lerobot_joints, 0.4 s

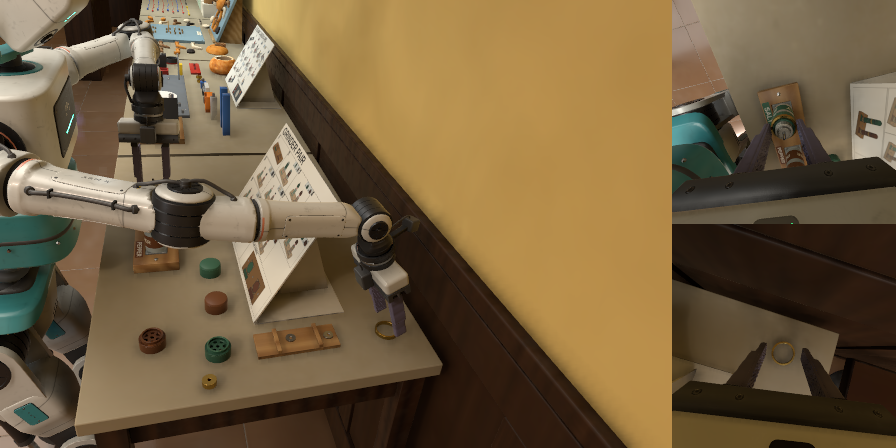R joints 87 26 -97 31 -82 63 -5, 721 -339 39, 34 6 -94, 16 -99 0, 64. L joints 103 49 -96 139 -81 78 -6, 284 126 109, -1 -14 -99, 100 -10 0, 47. Torso joints 362. Base. Camera 320 -1003 693, 31 80 -51, 95 -30 11
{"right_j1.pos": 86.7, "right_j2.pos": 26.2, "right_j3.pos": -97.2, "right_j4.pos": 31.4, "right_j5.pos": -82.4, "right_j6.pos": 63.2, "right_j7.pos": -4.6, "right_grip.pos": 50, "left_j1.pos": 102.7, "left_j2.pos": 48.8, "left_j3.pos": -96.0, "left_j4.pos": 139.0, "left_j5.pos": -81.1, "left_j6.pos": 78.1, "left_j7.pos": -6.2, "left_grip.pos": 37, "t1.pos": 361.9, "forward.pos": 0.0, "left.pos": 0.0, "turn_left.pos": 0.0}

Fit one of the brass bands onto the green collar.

{"right_j1.pos": 85.1, "right_j2.pos": 25.4, "right_j3.pos": -97.0, "right_j4.pos": 29.9, "right_j5.pos": -82.2, "right_j6.pos": 61.9, "right_j7.pos": -5.4, "right_grip.pos": 50, "left_j1.pos": 102.6, "left_j2.pos": 48.9, "left_j3.pos": -96.0, "left_j4.pos": 139.1, "left_j5.pos": -81.2, "left_j6.pos": 78.1, "left_j7.pos": -6.1, "left_grip.pos": 33, "t1.pos": 361.9, "forward.pos": -0.1, "left.pos": -0.1, "turn_left.pos": 0.0}
